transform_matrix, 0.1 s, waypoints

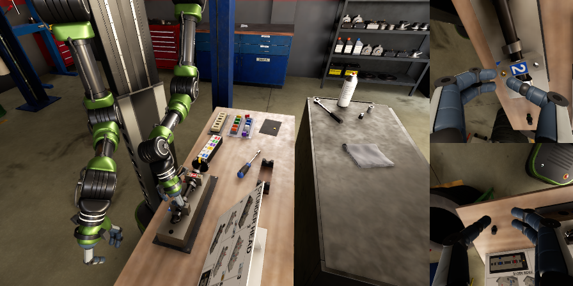R 441 -432 942, 0 1 -100, -43 90 1, 35, tips 0 -27 146, 12 25 147, -12 25 147. L 411 -188 928, -18 -1 -98, 98 9 -18, 14, tips 0 16 129, 12 -15 130, -12 -15 131. Base. Camera 907 -402 1599, -59 52 -62, 68 73 -2
right matrix: -0.905 -0.425 0.000 0.441 -0.425 0.905 0.006 -0.432 -0.003 0.006 -1.000 0.942; gripper: 0.035; thumb: 0.000 -0.027 0.146; index: 0.012 0.025 0.147; middle: -0.012 0.025 0.147
left matrix: -0.093 0.978 -0.184 0.411 0.996 0.092 -0.015 -0.188 0.002 -0.185 -0.983 0.928; gripper: 0.014; thumb: 0.000 0.016 0.129; index: 0.012 -0.015 0.130; middle: -0.012 -0.015 0.131
base: 0.000 0.000 0.000

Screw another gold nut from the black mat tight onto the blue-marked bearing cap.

right matrix: -0.901 -0.433 -0.001 0.442 -0.433 0.901 0.006 -0.432 -0.002 0.005 -1.000 0.942
left matrix: -0.782 0.614 -0.109 0.417 0.623 0.770 -0.136 -0.187 0.001 -0.175 -0.985 0.928; gripper: 0.015; index: 0.012 -0.016 0.131; middle: -0.012 -0.015 0.130
